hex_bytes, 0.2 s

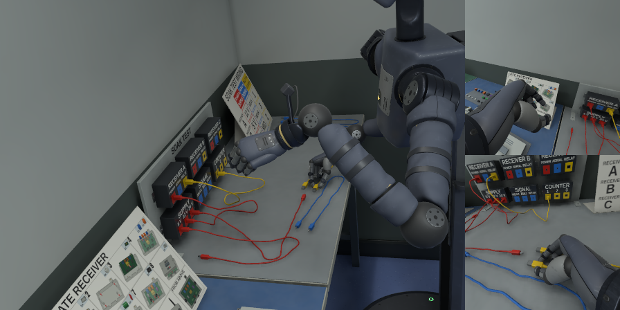R 156 940 1651, -31 74 -59, -89 -1 46, 1, tips 17 34 124, 16 58 126, 7 44 68, -10 40 61, -21 40 55. L -65 569 1146, -41 75 52, 89 21 40, 11, tips 15 -29 124, 15 -65 126, 6 -44 74, -10 -40 66, -21 -39 60. Base. Camera 953, -6 43 90, 99 15 0

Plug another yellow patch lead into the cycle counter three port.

800800800800800800FFF8008008008008008008008017E680280B7E07FF8017F0800800800800800800E4B800800800800800800800800800800800800800800800800800800
